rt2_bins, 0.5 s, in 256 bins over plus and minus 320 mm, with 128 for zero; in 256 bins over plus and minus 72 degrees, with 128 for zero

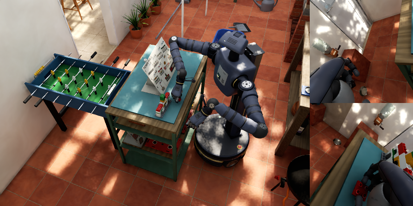R 441 -59 904, 0 0 -100, 71 71 0, 16, tips 17 24 107, 17 65 108, 6 43 68, -10 40 60, -20 39 55. L 477 300 1042, 0 0 -100, -100 0 0, 35, tips 15 -12 111, 15 -81 112, 6 -43 74, -10 -40 66, -21 -39 59. Base. Camera 955 1174 2437, -16 -63 -76, -94 33 -7

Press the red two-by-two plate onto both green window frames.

0 144 131 172 132 133 128 252 128 128 128 128 128 128 128 128 127 128 128 128 128 128 127 128 128 128 128 128 128 160 128 128 128 128 128 128 128 128 128 128 128 128 128 128 128 128 128 128
